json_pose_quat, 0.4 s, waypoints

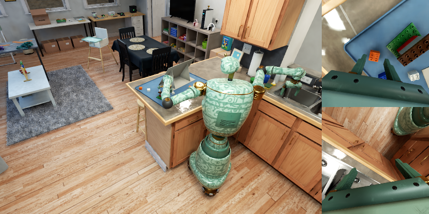R 207 -567 180, 0 0 -100, 0 100 0, 110. L 180 520 56, 0 0 -100, 100 5 0, 50. Base. Camera -1340 400 1098, 79 10 -60, 12 -99 0
{"right": {"position": [0.207, -0.567, 0.180], "rotation": [0.001, 0.000, -1.000, 0.000], "gripper": 0.110}, "left": {"position": [0.180, 0.520, 0.056], "rotation": [0.001, -0.690, -0.724, -0.001], "gripper": 0.050}, "base": [0.000, 0.000, 0.000]}

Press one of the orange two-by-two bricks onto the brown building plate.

{"left": {"position": [0.178, 0.517, 0.021], "rotation": [-0.003, -0.684, -0.730, 0.004]}}
